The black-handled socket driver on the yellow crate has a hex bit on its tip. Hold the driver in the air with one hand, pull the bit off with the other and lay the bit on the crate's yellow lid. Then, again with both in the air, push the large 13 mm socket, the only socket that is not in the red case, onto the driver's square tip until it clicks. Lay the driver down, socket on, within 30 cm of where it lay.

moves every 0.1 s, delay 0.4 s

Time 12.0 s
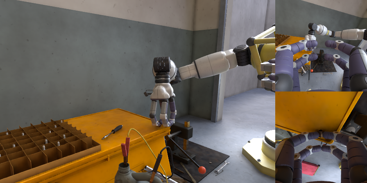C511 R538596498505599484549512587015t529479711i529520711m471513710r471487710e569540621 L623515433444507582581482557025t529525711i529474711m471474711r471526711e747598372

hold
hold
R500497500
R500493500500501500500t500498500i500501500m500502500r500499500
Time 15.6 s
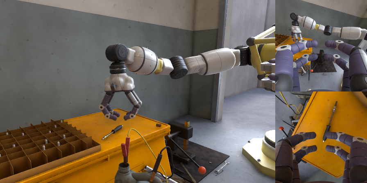C511 R480582487508600497405508530033t529470711i529529710m471530710r471471711e566518561 L623515433444507582581482556025t529525711i529474711m471474711r471526711e747599372

hold
hold
hold
hold
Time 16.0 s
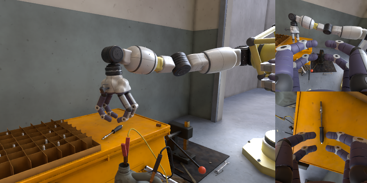C511 R476584486507600498410507543033t529470711i529529710m471530710r471471711e567514555 L623515433444507582581482556025t529525711i529474711m471474711r471526711e747599372

hold
hold
hold
R500506500
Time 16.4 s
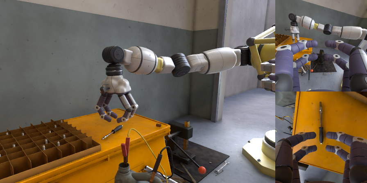C511 R476584486505600498410505542033t529470711i529529710m471530710r471471711e567515556 L623515433444507582581482556025t529525711i529474711m471474711r471526711e747599372

R500512499
R500524498500499500500
R500529498
R500527499
R500518500t500506500i500495500m500495500r500505500
R500508499
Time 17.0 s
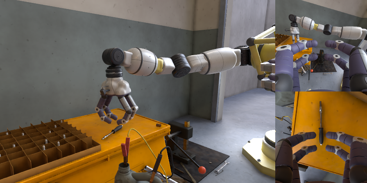C511 R476589486505600498409506542033t529470711i529529710m471530710r471471711e567517556 L623515433444507582581482556025t529525711i529474711m471474711r471526711e747599372

R500504500i500495500m500495500r500505500
Rt500503500i500495500m500495500r500505500
Ri500495500m500495500r500505500
R500500500t500503500i500495500m500495500r500505500
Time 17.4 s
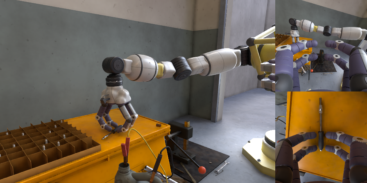C511 R476597485505600498409506541025t529475711i529526710m471526710r471474711e568521555 L623515433444507582581482556025t529525711i529474711m471474711r471526711e747599372

Rt500504500i500495500m500501500r500500499
Rt500504500i500495500m500501500
Rt500503497i500494497m500492496r500509496
R500501500t500512491i500479487m500476487r500524487
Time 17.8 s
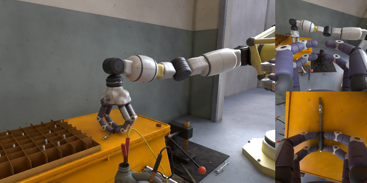C511 R476598486505600498409505542017t529478711i529521710m471522711r471478711e568522555 L623515433444507582581482556025t529525711i529474711m471474711r471526711e747599372

Rt500521485i500467477m500464477r500535478
Rt500523484i500464474m500462474r500538474
Ri500465476m500463475r500537475
R500499500t500522486m500463476 L499500501
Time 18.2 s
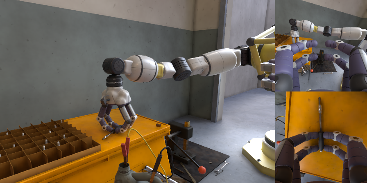C511 R476598486505600498409505542012t529480710i529518710m471522710r471480710e568522556 L623515433444507582581482556025t529525711i529474711m471474711r471526711e747599372

R500497500r500537476 L493500504503499496500
R500492500 L485501508506499491500
R502481502 L472501515512498482500
R506469503499501500500 L462502521517497475500
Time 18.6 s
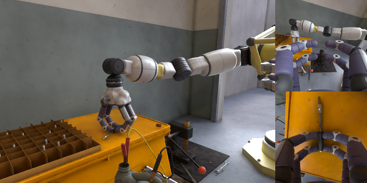C511 R476598486505600498409505542009t529482709i529516709m471520709r471481709e568522555 L623515433444507582581482556025t529525711i529474711m471474711r471526711e747599372

R513462507496504499500 L460501521519496472500e471494508
R521460512493507498500e490515549 L463502519519495472500e473495510
R526460518491509497500 L463501518520494471500e475495510
R531457520490511495500e494515556 L461501518522494468500e474493510
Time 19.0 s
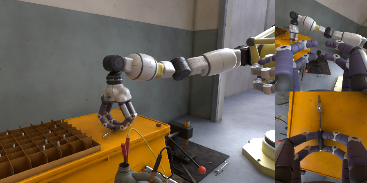C511 R477591486505600498409505542008t529483708i529516709m471519709r471482709e567521559 L613515439444507582572455553025t529525711i529474711m471474711r471526711e739596373

R535454523489512494500e494502563 L459501519524494466500e471492513
R537456524488511492500e495490570 L459500518525493465500e472493515
R539458524487511491500e499492566 L460500519525493464500e472493516
R540460524487512490500e504503555 L461501517525493465500e473493517
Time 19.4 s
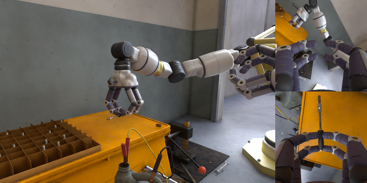C511 R488573492503599487416510553008t530483708i529516709m471519709r471482709e564529582 L596516447443508581539415536025t529525711i529474711m471474711r471526711e727593377

R542461525487512489500e508511548 L461502517526492464500e474494519
R541461525487511488500e510512545 L462500517526492464500e474494520
R541462525487511488500e512510544 L463499517526492465500e474493521
R541464525487512488500 L462501517526492465500e475493523
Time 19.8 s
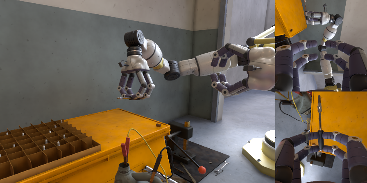C511 R504556500505595470427524564008t530483708i529516709m471519709r471482709e563528610 L579516454441510580487401502025t529525711i529474711m471474711r471526711e714589383

R541467525487512487500 L463501517527492465500e476494524
R540470524486512485500 L464500517527492466500e477493525
R533479520487510486500 L464502516527491465500e477492527
R522489514489508488500 L463501517527491465500e477491529
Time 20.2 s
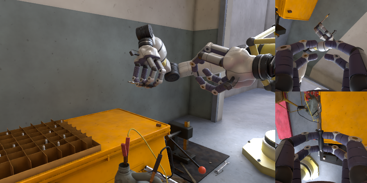C511 R522539510508587452444544570008t530483708i529516709m471519709r471482709e569533631 L563517461439511579441428464025t529525711i529474711m471474711r471526711e703586392

R510498506493504491500 L464501518527491466500e477491529
R503502502 L464502518528491466500e478490530
L464501519528491466500e479489532
R500498500 L464500520528491466500e479487530
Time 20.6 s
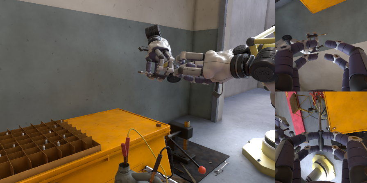C511 R535530517510578438462561570008t530483708i529516709m471519709r471482709e576537646 L550517467438511578422477441025t529525711i529474711m471474711r471526711e695583400

L464502522528491466500e482484516
L464504522528490466500e485481501
L465502523527490467500e485479501
L465502526527491469500e484478503
